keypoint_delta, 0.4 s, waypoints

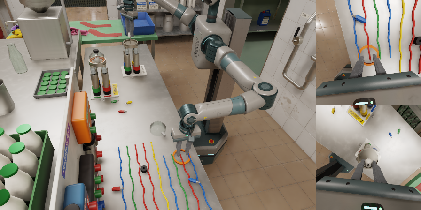R -178 580 1490, 0 100 0, -69 0 73, 31. L 153 852 665, 0 100 0, -97 0 -23, 34. Base. Camera 888, 2 64 77, 100 -4 0

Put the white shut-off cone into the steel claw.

R501550501496499503502499496 L500500500500500500500500500 B500500500
